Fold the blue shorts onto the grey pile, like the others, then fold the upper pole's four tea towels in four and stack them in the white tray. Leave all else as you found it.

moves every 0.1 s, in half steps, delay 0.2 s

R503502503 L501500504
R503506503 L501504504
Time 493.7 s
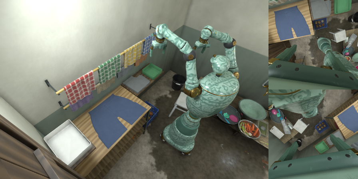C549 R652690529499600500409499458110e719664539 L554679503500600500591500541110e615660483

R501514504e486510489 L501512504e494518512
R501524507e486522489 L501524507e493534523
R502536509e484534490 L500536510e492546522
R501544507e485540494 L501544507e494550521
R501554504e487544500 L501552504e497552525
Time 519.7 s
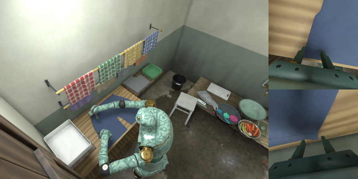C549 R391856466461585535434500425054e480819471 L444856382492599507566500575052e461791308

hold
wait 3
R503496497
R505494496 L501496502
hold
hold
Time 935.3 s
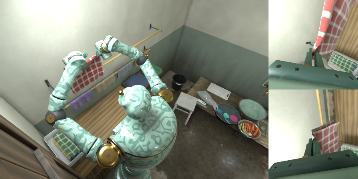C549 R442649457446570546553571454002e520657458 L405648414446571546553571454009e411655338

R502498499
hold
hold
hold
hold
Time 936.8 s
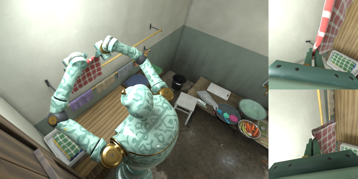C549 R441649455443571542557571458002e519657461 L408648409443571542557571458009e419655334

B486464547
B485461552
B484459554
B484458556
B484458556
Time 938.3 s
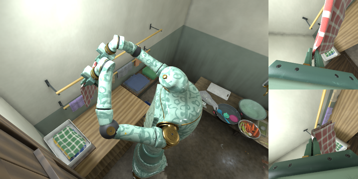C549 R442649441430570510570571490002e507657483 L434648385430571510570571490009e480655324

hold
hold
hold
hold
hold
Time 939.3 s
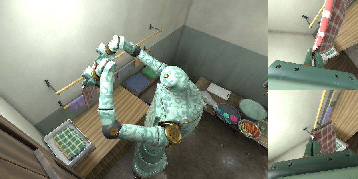C549 R442649440430570510570571490002e507657483 L435648384430571510570571490009e481655324

R501518502e513500510 L501518502e509496485
R503528500e515510509 L502528499e510508484
R502536499e512522508 L502536499e510520487
R500546500e509530508 L500544497e508526488
R500552500e509534511 L500552500e504532486
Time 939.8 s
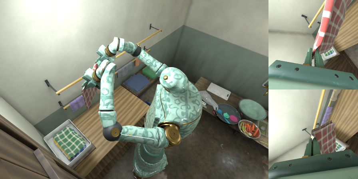C549 R442654440430570510570571491002e509659485 L435654385430571510570571490009e483657321

R500548500e506534508 L501548502e502532490
R503540500e505530503 L502540499e503530495
R503540500e505532503 L502540499e503532495
R502540499e503534503 L502542499e503534495
R500538500e501534502 L502538499e503532497
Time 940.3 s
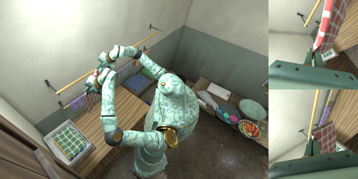C549 R442667440430570510570571491002e511668487 L434666384430571510570571490009e484666318

R500540500e503534503 L500540500e503532497
R502544499e503536503 L500542500e502534496
R503542500e501536502 L503538500e500534497
R501540502e501534502 L503540500e500534497
R500538500e501534502 L502540499e500534497
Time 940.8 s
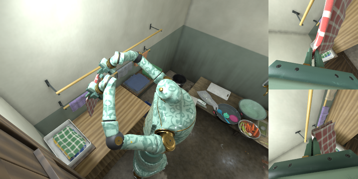C549 R442680440430570510570571491002e512678488 L434679384430571510570571490009e484675317

R500538500e501534502 L499540498e500534497
R500540500e501536502 L499540498e500534497
R503542500e500536503 L502540499e500534497
R503540500e500534503 L503538500e500534497
R502538499e500534503 L503538500e500532497
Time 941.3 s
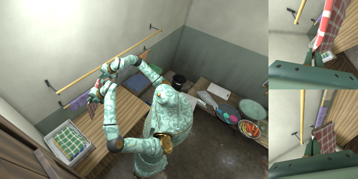C549 R442690440430570510570571491002e512688489 L434689384430571510570571490009e484685316

R502540499e500534503 L502540499e500532497
R501540502e500532503 L500540500e500532497
R501538502e501532504 L500538500e500532497
R503536500e501530502 L503536500e500530497
R502530499e502528499 L504530499e502528499
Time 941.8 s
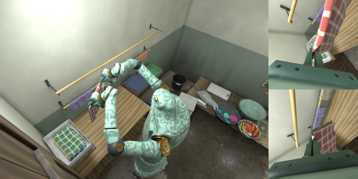C549 R442701440430570510570571491002e512697490 L434700384430571510570571490009e484693315

R502520499e503520497 L503518497e504518499
R504508499 L502510499e504506499
hold
hold
hold
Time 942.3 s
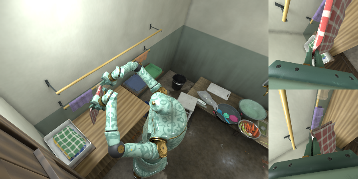C549 R442706440429570509570571491002e513701490 L434706384430571510570571490009e485697315

hold
R493518498500496497500 L506518498500494497500
R489538496502490496500 L513536494502488496500
R484556493502484493500 L519554492501484494500
R480568491501478492500 L524568488501480492500
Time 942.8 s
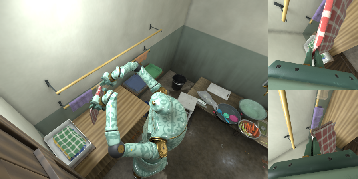C549 R441709440430571508571570492002e512703491 L435708384430571508571570492009e485697314

R478574489501476492500 L525574487500476490500
R477574488501478492500 L524574488500476490500
R479572486501478492500 L522572489500478490500
R479572484501478492500 L521572488502478490500
R480572482501478492500 L521572488502478490500
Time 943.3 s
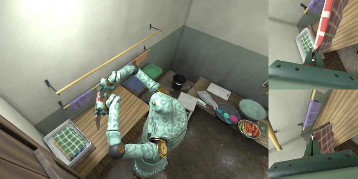C549 R435728437436576496576565508002e507718493 L441727381435576496576565508009e485697314

R481572480501478492500 L521572488500478490500
R481570480501478492500 L518570488500478490500
R481570480501478492500 L517568489502476490500
R482570478502480493500 L514568489504478492500e486520509
R484568474503480495500 L514568489502482493500e485524507
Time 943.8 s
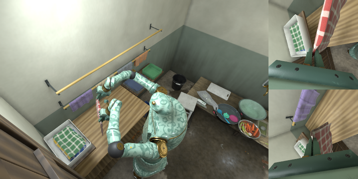C549 R430748432444582485578558524002e502731492 L446746378444581484577558525009e484699316

R484566474503482495500 L512568490502484493500e485526504
R484566474503484495500 L511568488503484495500
R483568473505484496500 L510568487505484493500
R482568471505484496500 L508566488505484493500
R480566472505486496500 L507566487503484495500
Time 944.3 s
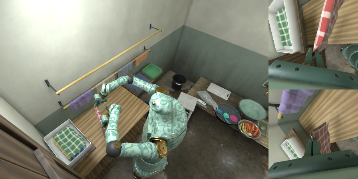C549 R425766426453585479576552540002e498742486 L449765376452585478575553540009e480706317

R480564472503486495500 L507566487505484496500
R480564470503484495500 L506566488506484495500
R479566468505484496500 L504566486505484493500
R478566469505484496500 L503566485503486495500
R478564466505484496500 L503564485505486496500e488544494
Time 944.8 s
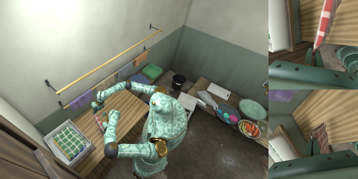C549 R419785418461589476571546552002e494751476 L450784372460588475571547553009e476715317

R478562466505484496500 L503564485506484495500e488550489
R475562466505484496500 L500564484505484493500
R474564465505486496500 L497564484503484495500
R475560466505486496500 L496560485505486496500
R480546472503488497500 L498548488505488496500
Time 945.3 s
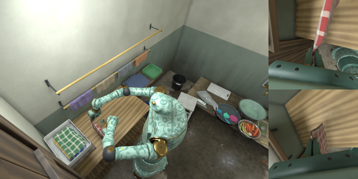C549 R412803409469592474565540565002e491757458 L450802368469591473564541565009e473727316

R486528480503492500500 L501532492503492497500
R495514491 L502516496
R499502498
R501498502500500500500
hold
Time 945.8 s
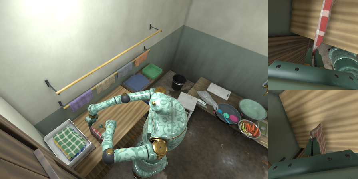C549 R409813403473593474560537571002e490757445 L449811366473593474560538571009e473732315

hold
R500498500
hold
hold
hold
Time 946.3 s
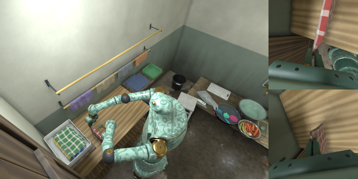C549 R408812404473593474560537571002e490756444 L449811366473593474560538571009e473732315

hold
hold
hold
hold
hold
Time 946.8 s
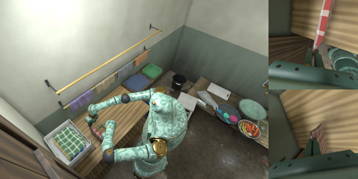C549 R408812404473593474560537571002e490756444 L449811366473593474560538571009e473732315

hold
hold
hold
hold
hold
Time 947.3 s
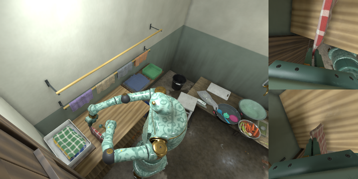C549 R408812404473593474560537571002e490756444 L449811366473593474560538571009e473732315

hold
R505508503 L505508506
R509518508 L509518511
R513528516498500501500 L514528517498500501500
R519534520497500503500 L518534522
R521534522 L522536524498500501500
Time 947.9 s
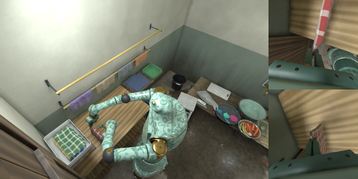C549 R410816405473593474560538570002e491760449 L451815368473592473560538571009e472734318

R522534524497498500500 L522534524500500503500
R522534524497500500500 L522532524498500504500
R522532524497500503500 L525532524
R524532527e517520546 L524532527498502501500
R524532527498500501500 L526532528498502501500
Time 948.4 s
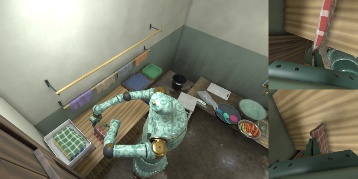C549 R415826411471591472559540570002e495768461 L456825374471591471559541570009e471740327

R524532527498500501500 L524530527498500501500
R524532527497500503500 L524530527498500501500
R526530528 L524530527497500503500
R526530528 L526530528
R526530528497500500500 L526530528500500503500
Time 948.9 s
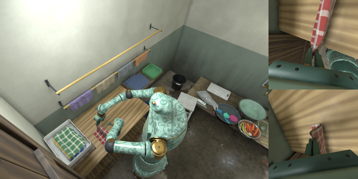C549 R422834419470590470559543569002e500774472 L462833382470590469559543569009e472747338

R524532527496500501500 L527530527500500503500
R523530528497498503500 L524530527
R524532527 L524530527498500501500
R524532527498500501500 L524530527497500503500
R524532527497502503500 L524530527
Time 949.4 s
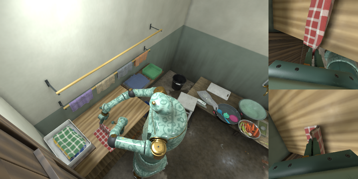C549 R429844427469589468558545568002e506779479 L469843390468589468557545568009e475754348

R524530527 L526530528498502501500
R524530527498500501500 L526530528
R523530528498498501500 L524532527500500503500e522542524
R523532528497500503500 L524532527e524554517
R523532525 L524530527498500501500e528556516
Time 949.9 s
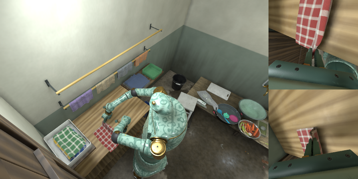C549 R435852434467588466557547567002e513783486 L475851397467588466557547567009e480763357

R524532527500500503500 L524530527498502501500e531554516
R523530525497500503500 L526530528500502503500e534552516
R523530525 L524530527500500503500e537550517
R519524520498500501500 L519524520e530538514
R513516516 L513516513498502501500e522526508
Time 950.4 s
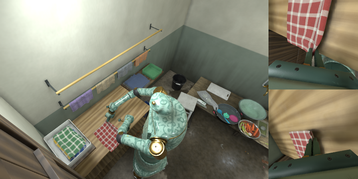C549 R441860441466587464557549566002e520787490 L481859404466587465556549567009e489777362

R508508506 L508508506
R503502500
hold
hold
R501498502502500499516 L501498502503498497510
R504494505503500497526 L504494505505498496519
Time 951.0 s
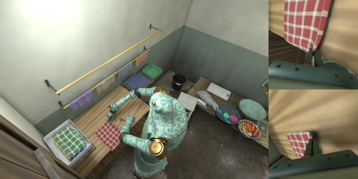C549 R442863443465587464556550566002e522788491 L483862406465586464556550566009e492780363

R508488509508500494500 L509488508508500494500
R511480514512500490503 L512482511512500490503
R513472516514500489500 L513472513514500489500
R510468512514498489503 L510466512514500489504
R508468506514498489500 L506468508514500489500
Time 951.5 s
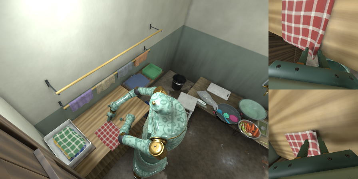C549 R444860445470591470559542569031e520784493 L485859408470591471559541570031e489778360

R503468503514500489504 L504470502513500487504
R499468498514500489500 L499470496513500487500
R498468494514500489504 L496470495514500489503
R494468489514500489500 L492470491512500490500
R491470489513500487500 L491472489511500488500
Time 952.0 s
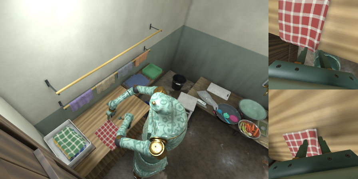C549 R445851447480596482562527573042e515778492 L486850409481597483563526574042e483774351

R491478489510500490500 L491476489510498490500
R492482491508500494500 L492484491508498494500
R496490495 L495492494503500497500
L499498498500500500503
L503500500500500500500
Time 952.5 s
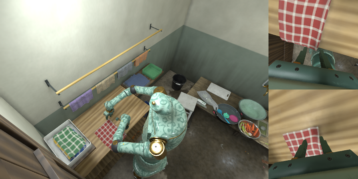C549 R443845444488599491564515575042e508775487 L483844407488599492564514576042e479772342

hold
hold
hold
L500498500 B499502499
B496507496
B491515492
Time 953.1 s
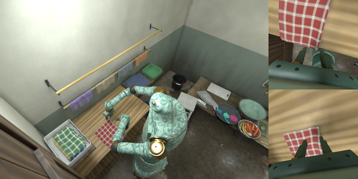C549 R443845444488599491564514575042e508775487 L484844407488599492564514576045e479772342

B487522488
B483529485
B479535482
B477539480
B476543478
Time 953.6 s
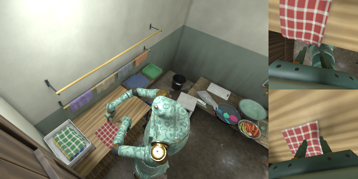C549 R450845437488599492567515573042e519775476 L489844398488599492567514573045e483772332

B475544477
B475543477
B476542478
B478539480
B480534483
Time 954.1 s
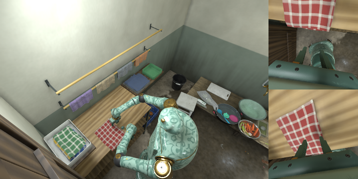C549 R464845422487599493573514567042e536775455 L500844380487599494573514567045e488772315

B484528486
B488521489
B492512493
B497505497
hold
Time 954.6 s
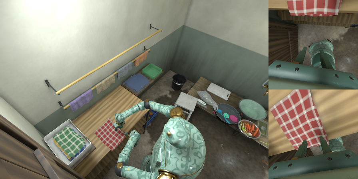C549 R472845411486599494577514563042e545775442 L506844367487599495576514563045e490772304

hold
hold
hold
hold
L500500500
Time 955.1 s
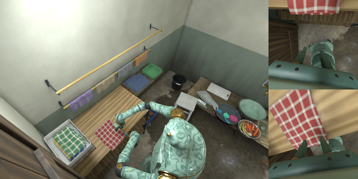C549 R473845411486599494577514562042e545775441 L506844367487599494577514563045e490772304

hold
hold
R502498499500502500503
R510498497498508504500 L496500495498508504500
R522500495496514508500 L491502492496516508503
